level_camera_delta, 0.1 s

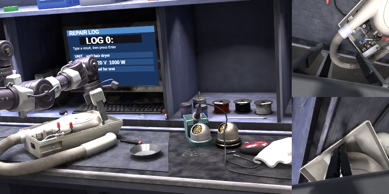R -205 528 1786, 21 98 6, 24 1 -97, 5. L -523 430 1653, 0 100 0, 93 0 -37, 104. Camera 1507, -2 24 97, 100 10 0

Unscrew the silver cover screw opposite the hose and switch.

R499499503497458504495 L500500500500500500500
